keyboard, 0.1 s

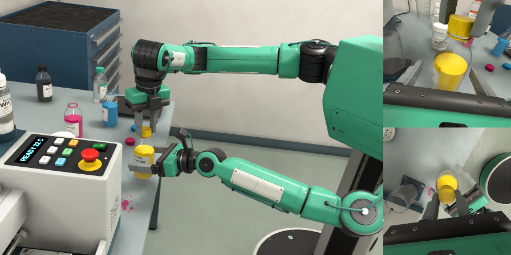R -73 463 848, 0 100 1, 82 -1 58, 32. L -78 557 849, -91 26 34, 35 -1 94, 97. Camera 650, 5 46 89, 99 -11 0

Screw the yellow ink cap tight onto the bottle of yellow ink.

R> x10
